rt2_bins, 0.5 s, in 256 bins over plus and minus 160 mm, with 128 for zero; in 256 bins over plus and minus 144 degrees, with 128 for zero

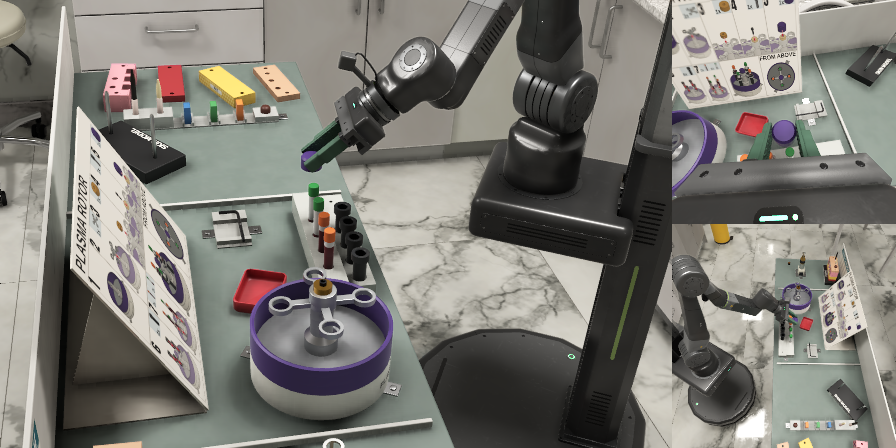R 389 418 195, 67 33 -67, 44 -90 0, 32. Base. Camera -34 1623 932, 25 -79 -56, -95 -32 4

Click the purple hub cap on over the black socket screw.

0 90 215 139 128 128 131 209 128 128 128
